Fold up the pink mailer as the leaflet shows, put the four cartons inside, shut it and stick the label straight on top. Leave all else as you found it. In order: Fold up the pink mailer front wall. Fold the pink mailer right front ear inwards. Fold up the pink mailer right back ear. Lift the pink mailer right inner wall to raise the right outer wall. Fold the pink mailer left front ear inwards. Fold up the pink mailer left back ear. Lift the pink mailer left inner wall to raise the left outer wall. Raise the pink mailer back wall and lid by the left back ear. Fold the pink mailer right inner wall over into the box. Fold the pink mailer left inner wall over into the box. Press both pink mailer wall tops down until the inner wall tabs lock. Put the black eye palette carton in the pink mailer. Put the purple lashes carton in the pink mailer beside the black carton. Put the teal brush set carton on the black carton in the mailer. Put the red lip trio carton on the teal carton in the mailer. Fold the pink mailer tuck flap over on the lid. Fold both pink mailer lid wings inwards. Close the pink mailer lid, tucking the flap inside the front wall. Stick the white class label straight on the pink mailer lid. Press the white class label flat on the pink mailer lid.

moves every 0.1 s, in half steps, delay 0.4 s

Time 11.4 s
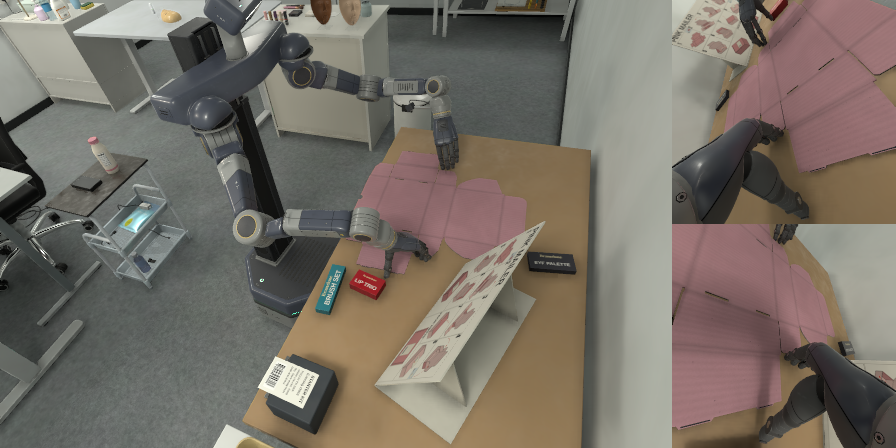C545 R517721423504598481582508557096t515488623i521606624m503606625r487607622l472604602e421679431 L566721540519598506510492599096t515512623i521394624m503394625r487393622l472396602e506686610

R496508556i502501500 L498508557i501503501m503508502
R497508560m505501501 L499508559m503510502
R498510555 L500508555m502511502
R497510537 L501508536i501503501m502512503
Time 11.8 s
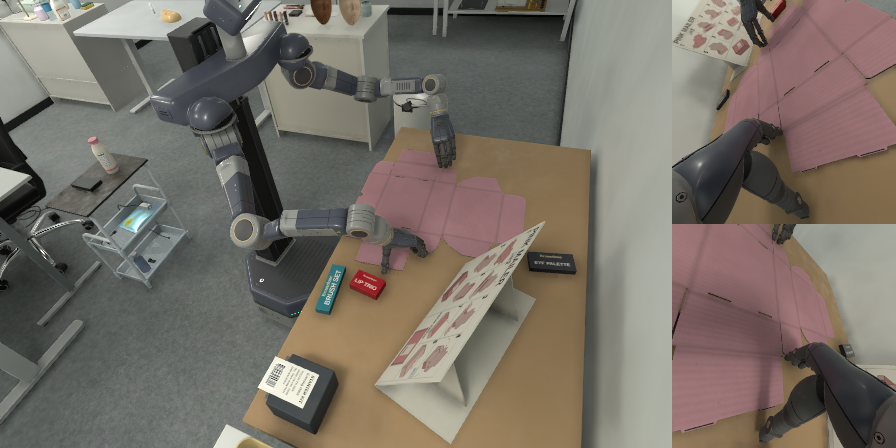C545 R516721428505598481583507556096t515488623i520605624m501606625r487607622l472604602e419682431 L564721545519598505509493599096t515512623i521392623m502388624r487393622l472396602e503688614

R497510517 Lm501512503
Rm504502500
Rm504503500 Lm501512502
R497506507t500504501i500496501m502497500r500496500l500497502 L499506506t500496501i500509502m500511501r500504500l500503502
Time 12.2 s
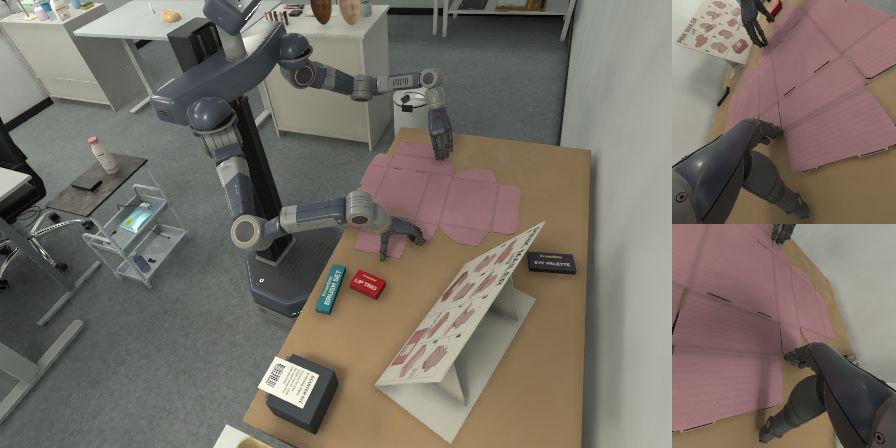C545 R516721439505598481583506556096t515488623i521605624m503605625r487607622l472604602e418685432 L564721556519598504510494599096t515512623i521393624m505389624r487393622l472396602e499690619

R498486509t500511501i500488501m501488500r500488500l500491505e507484493 L499486504t500490501i500509501m500514500r500510500l500507504
R494466513501498504500t500512501i500488500m500488500r500488500e506478489 L497466496507502503500t500492501m500506500r500505500l500503502
R485460527503500495500t500513500i500491499m499488500r500488500l501491504e489494494 L483462473503506504500t500498500i500501500r500505500l500504502e521476494
R470470548506500491500t500512500i500491499m499488500r500488500l501490503 L466474449501508506500t500494501i500503500m499502500r500503500e518486485
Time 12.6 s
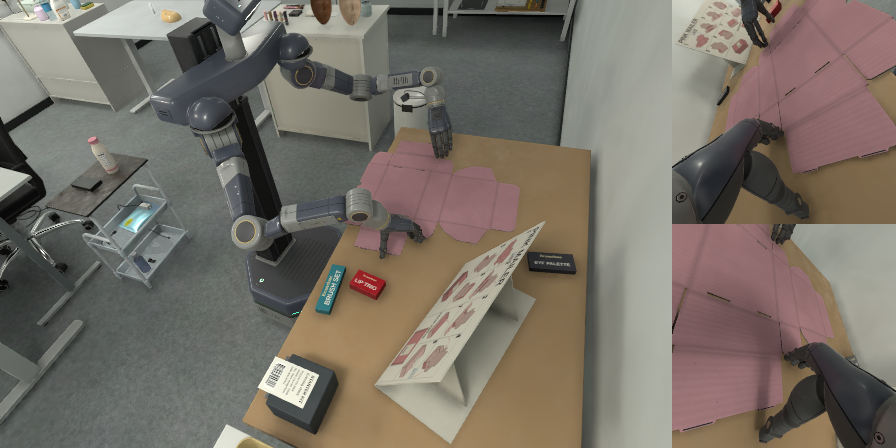C545 R516721441505598481583506556096t515488623i521605624m504605625r487607622l472604602e418685433 L564721557519598504510494599096t515512623i521395624m505391625r487393622l472396602e499690619

R459486566510500488500t500512500i500489500m500488500r500488500l500490502 L453490433499512508500t500499500i500501500m499503500e515498473
R455496579512500486500t500505500i500496500m500499500r500494500 L447500422497514509500m500502500e514504467
R454498584513500483500t501516499i500491500m500497500r500496500l500496500 L445504419497514509500e514506463
R455498586513500483500t500501500i500498500m500499500 L445504419498514511500e515506459
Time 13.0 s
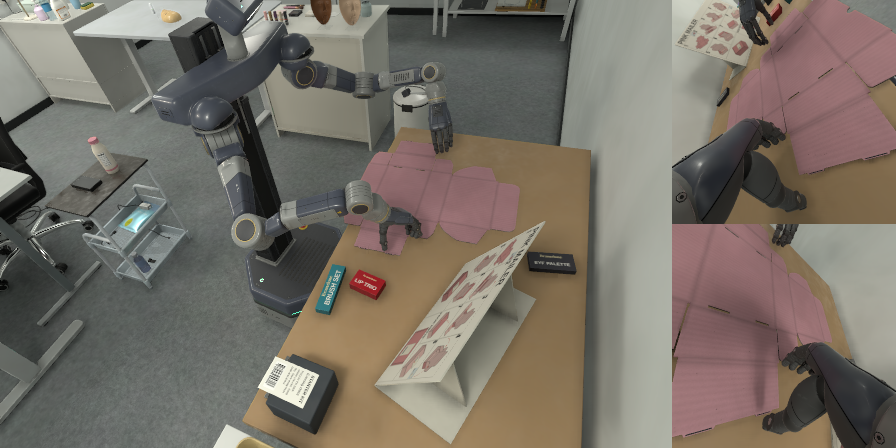C545 R515716444506598482582505557076t515501624i521591625m504593625r488593622l472595607e418683431 L563716555517598506512492599086t515504624i521403625m505401625r488401622l472401605e501686619

R453500586511500484500t500510499i500492500m500494500 L445502419498514511500e516502456
R452500584511500484500t499495500i500501500m500497500 L445504421498514511500
R454498584513500483500 L448504424498512509500
R454500584514500485500 L453506431496510509500
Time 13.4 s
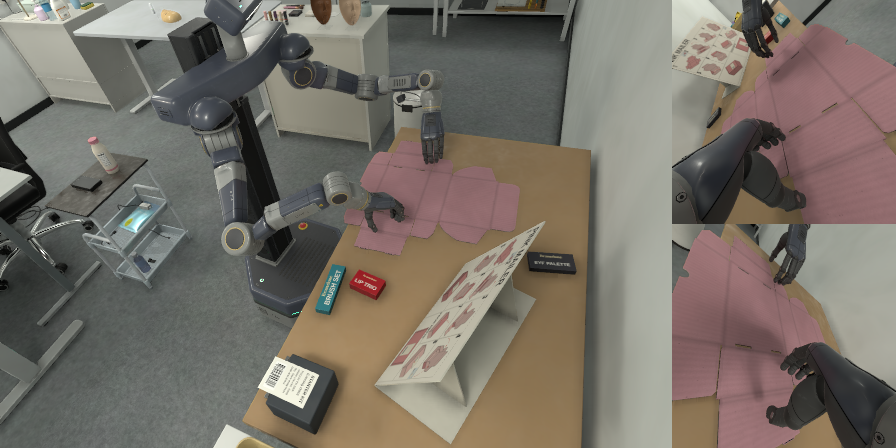C545 R506714461517598491582492556055t515514624i521582625m504585625r488582622l472584609e407693435 L552715538511599503522494597083t515502624i521404625m504404625r488404622l472404607e504687613

R453500586512500486500e447552577 L467512451497508507500
R455500586511500484500e442546586 L480516471498506502500
R458498581511500484500e441532576 L490520488
R461498574512500486500e442502527 L496522499
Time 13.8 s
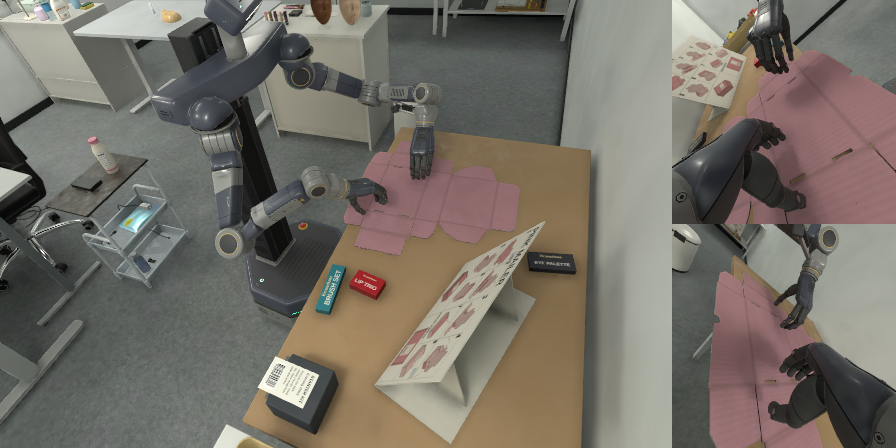C545 R496714480529596499580476555049t515516624i521579625m504580625r488581622l473583609e396706446 L540716520503600502532497595083t515503624i521404625m504404625r488404622l472404607e508688603

R471498552508500490500e459486489 L500522502
R486502521 L500526502
L500528502502500502500
Lt500498500
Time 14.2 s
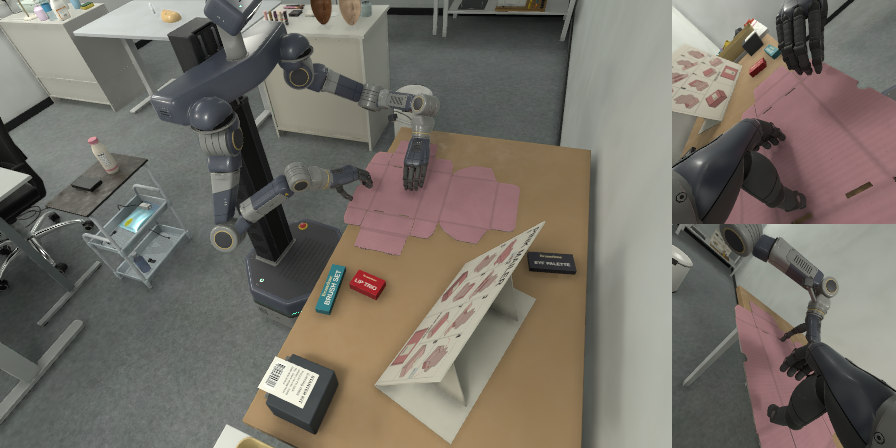C545 R487713499541591508576461551052t515513624i521580625m504580625r488581622l473583609e383716464 L535720513501600500537500593083t515503624i521404625m504404625r488404622l472404607e508689598

Lm499499502
hold
Lt499497501i499499500m499498502
hold
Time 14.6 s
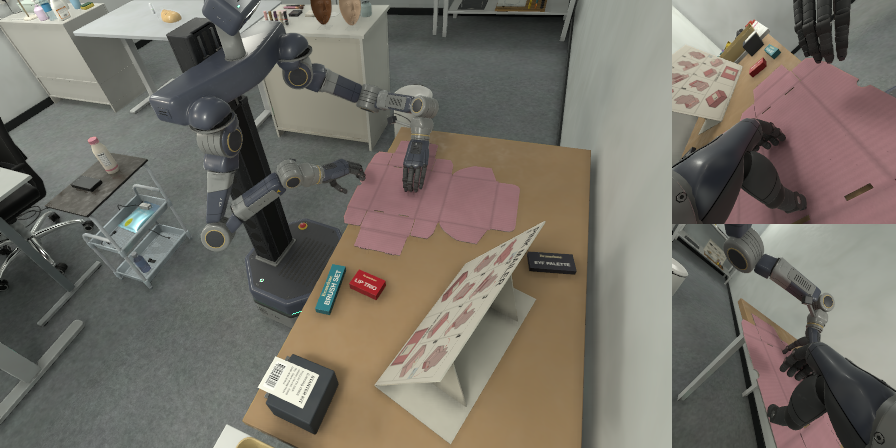C545 R483713506545588511575456550052t515513624i521580625m504580625r488581622l473583609e378714462 L534721512501600499536501593084t515504624i521405625m505405624r488404622l472404607e507690598

Lt499496501
R504502501
Lt499495501m498497502
hold
Lt499494501m498497503
Lm498496503
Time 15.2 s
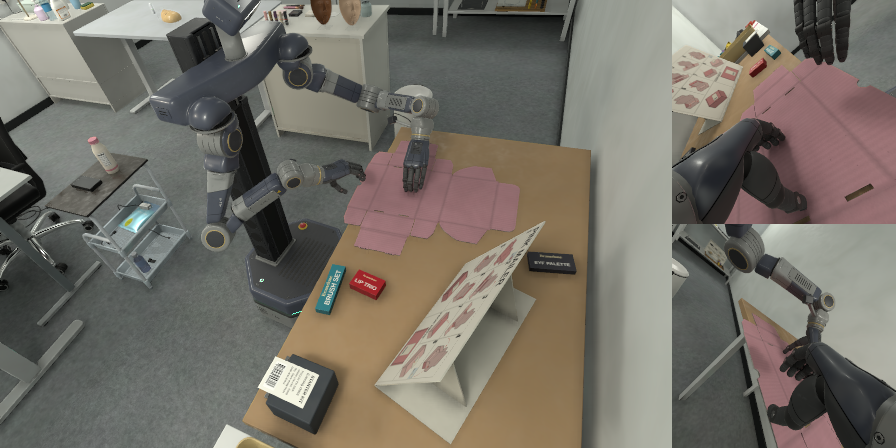C545 R484713506545589511575456550052t515513624i521580625m504580625r488581622l473583609e378714462 L534721512500600499536501593085t515504624i521404625m505405624r488404622l472404607e507690597

R502506500 Lt499497501i501498500m498494502r500498500l500498499
R502526500501502494500 Lm498493502
R502544502500504490500
R502550502500504490500e465476478 Lm498492501l500498499
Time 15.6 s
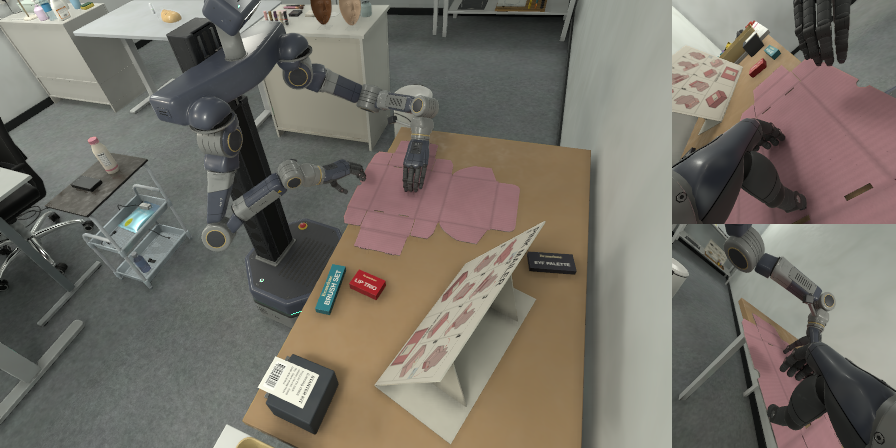C545 R484713506545589511575456550052t515513624i521580625m504580625r488581622l473583609e378714462 L534721512500600498537501593084t515504624i520404625m504405625r488404622l472404607e507690598

R504544501501502492500e481478475
R513526496e501490484 Lt499499500m498491501
R523508492
R527502491 Lm498490500
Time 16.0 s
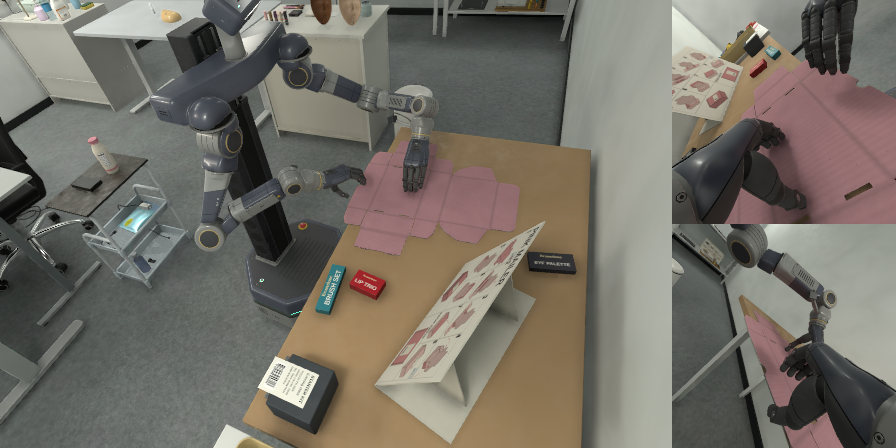C545 R484719506550586510573452549052t515513624i521580625m504580625r488581622l473583609e373712461 L534721513500600498537502593085t515503625i521402625m504405626r488402622l472403606e507690598

R525496491
R517480493 Lt499500500m498489500
R509466494
R509456494500496500500t499501500 Lm498488500
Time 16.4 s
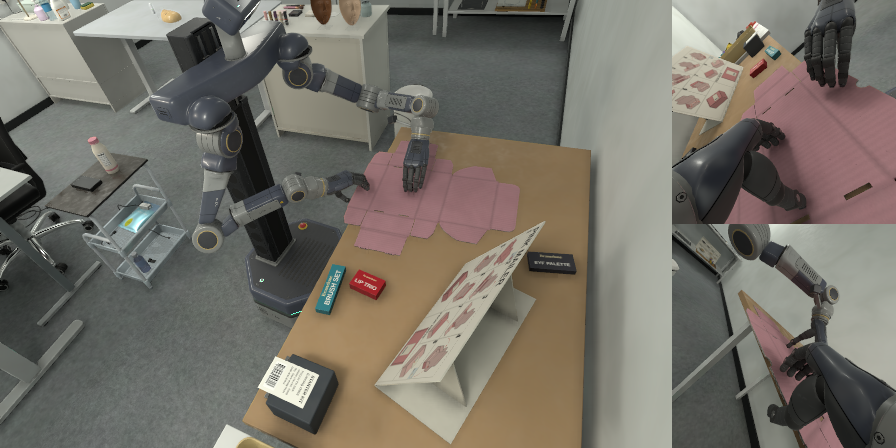C545 R487724505552585510572450548052t515513624i521580625m504580625r488581622l473583609e373709457 L534721513500600498537502593085t515503625i521402625m504405626r488402622l473403606e507690598

R513452492502490500500t498502500 Lt499501500
R518450487502480502500e545486459 L500530502m499489500
R523452482503472504500t497505500e559470443
R533456478505468505500e568450427 Lt499502499
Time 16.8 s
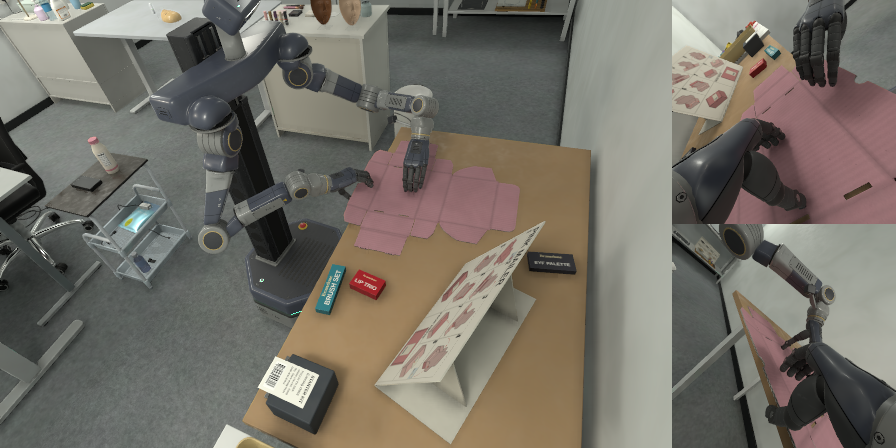C545 R490719504552585510572450548054t517511624i521580625m504580625r488581622l473583609e377711457 L534721513501600498537501593085t515503625i521402625m504404625r488402622l473403606e507690598

R544464472505468505500t496505500 Lt499503499m501492500
R551476468505468505500t495505500
R553488468503468506500 Lm502497501
R555504466503468506500t494504499 Lt498504499m502498501
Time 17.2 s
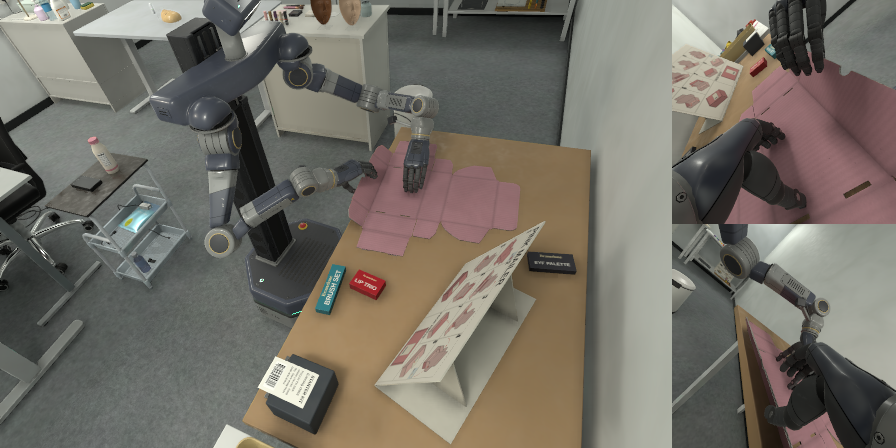C545 R494709501548585521564450559054t517511625i521580625m504580625r488581622l473583609e387707449 L535721512501600499536501593087t515502625i521402625m502399625r488402622l473403606e507690598

R553516468503470504500t493502499 Lm503499501
R546526473502478502500t492500499 Lt498505499m503500501
R536532477500486502500t491498499 Lm504501501
R529536482t491496499 Lm504502501
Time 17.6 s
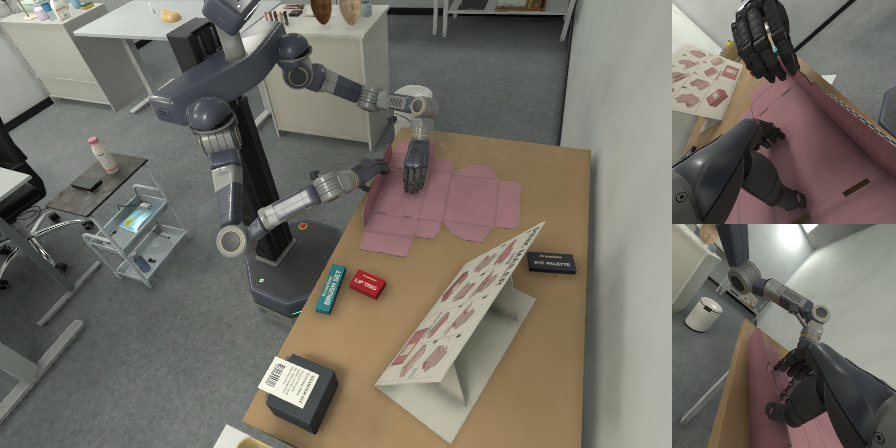C545 R504704496537586534550450571049t518516625i521580625m504580625r488581622l473583609e403697437 L535721512501600499535501593088t516502625i521402625m502396625r488402622l473403606e507690597

R516528489t492494500 Lt497505499m504503501
R498508498t490493500 Lm504504502
R483490507t488490501e484496489 Lm503505502
R472482511t489489501 Lm502506502
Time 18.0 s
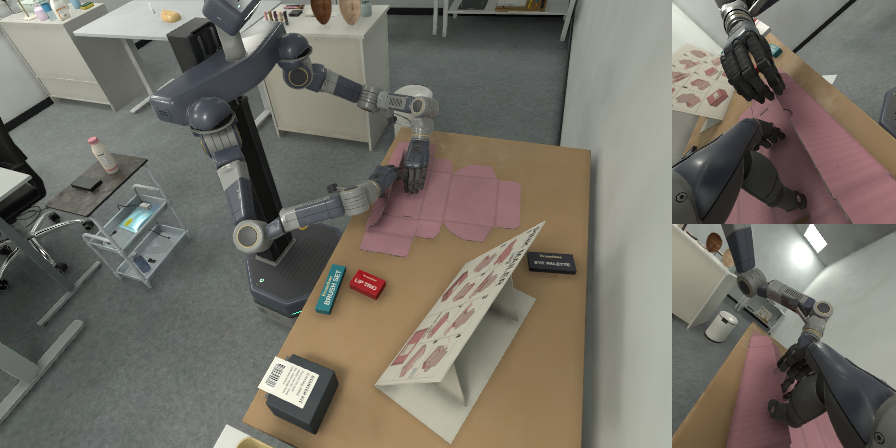C545 R512708492529586542540449576046t518519624i521580625m504580625r488581622l473583609e415694438 L535721512501600499535501594089t516503624i521402625m502397625r488402622l473403606e507690597

R462480513t493491500 Lt498504499m502507501
R454486516t497493500 Lm501508501
R452494517t500496500
R455502518t502498500e462510501 Lm501508502
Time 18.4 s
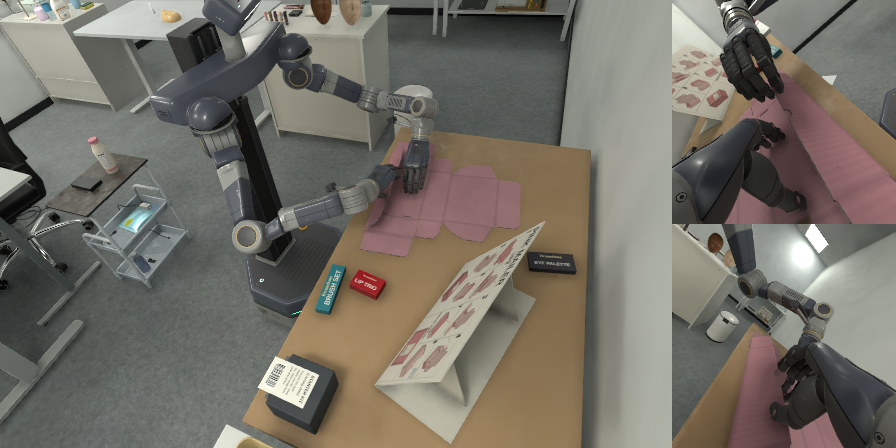C545 R510707492530586541540450577049t511516624i521580625m504580625r488581622l473583609e415693437 L534721511501600498535501593090t515504624i521402625m505397625r488402622l473403606e507690597

R462504517t503500500 Lm501509502
R480504512t504502500
Rt505504500 Lm501510502
Rt504504500 Lt498502500
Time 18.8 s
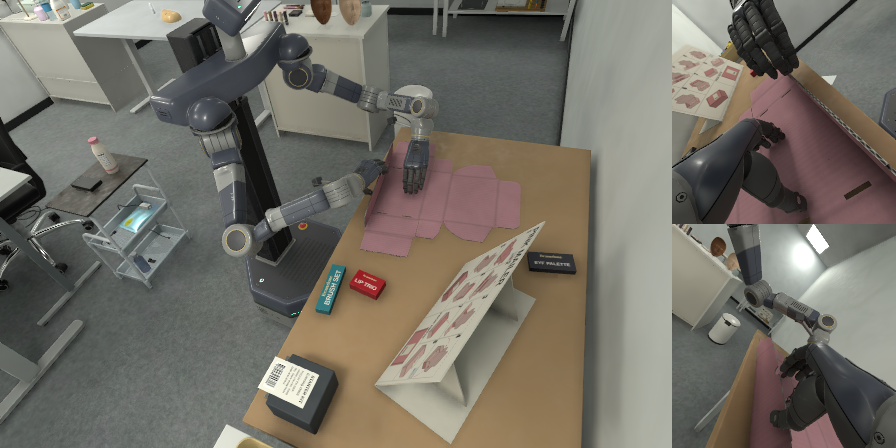C545 R500704496530586541540450577056t509509624i521580625m504580625r488581622l473583609e408695436 L534721511501600498536501593090t515505624i521402625m505399625r488402622l473403606e507690597

Lm500511502
Lm500511502
Lt499499500i500501500m500505501
Lt500493501i499504501m500503501
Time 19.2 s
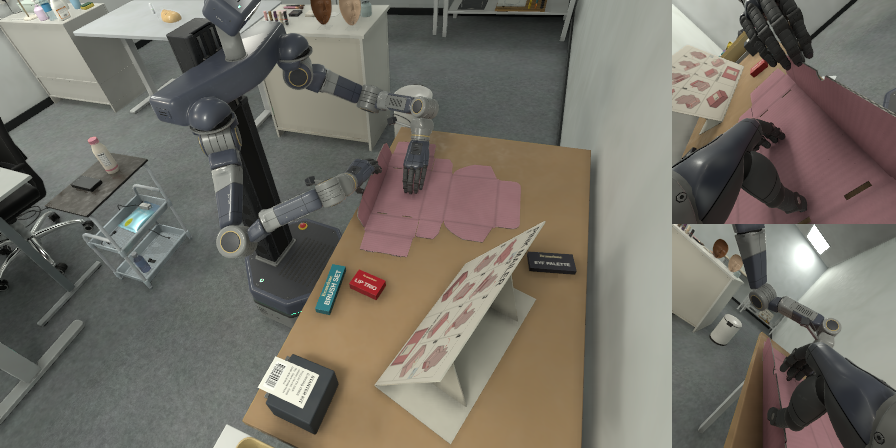C545 R496704497530586541540450577054t514511624i521580625m504580625r488581622l473583609e403697437 L534721511501600498536502593090t515505624i521402625m505399625r488402622l473403606e507690597

R503502504 Lt500488501i499506501m500504500
Lt500490502
Lm500505501
Lt501492501i500503501
R500500500 Li500504501
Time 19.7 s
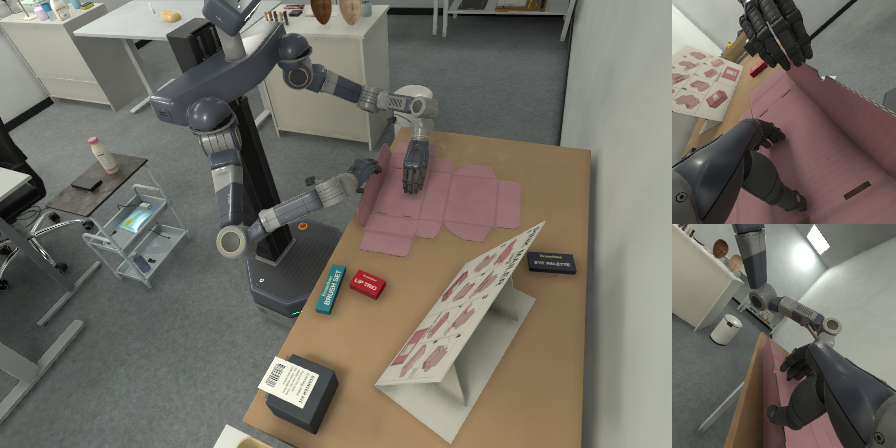C545 R496704497530586541540450577052t515513624i521580625m504580625r488581622l473583609e403697437 L534721511501600498536501593089t515504625i521403626m504398625r488402622l473403606e507690597

R486504478509500496500 Lt501490501i500505501m500506501
R466508445522502488500
R459514422530504484500e426550550
R467520417530504484500e445538547 Lt500491501
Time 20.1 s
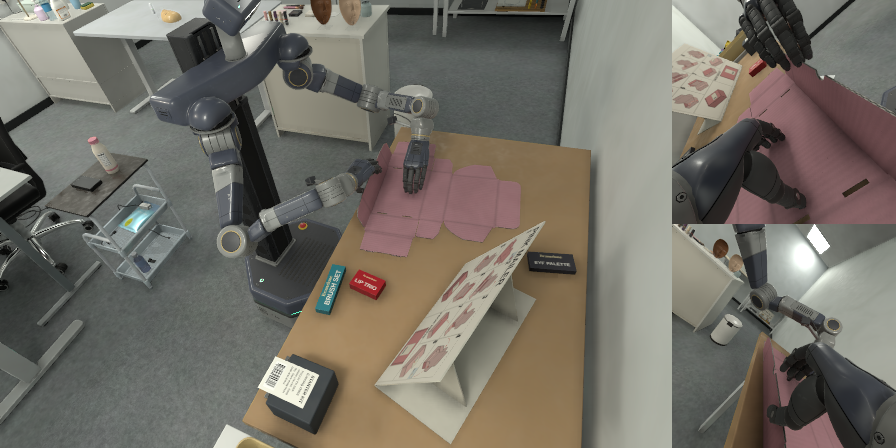C545 R496704498530586541540450577052t515513624i521580625m504580625r488581622l473583609e403697437 L534721512501600499536500593087t515503625i521404626m504397624r488402622l473403606e507690597

R484524424528504485500e474526535
R500524435522504488500 Li500504500
R516518454515504493500 Lt500492501
R530510474508502499500
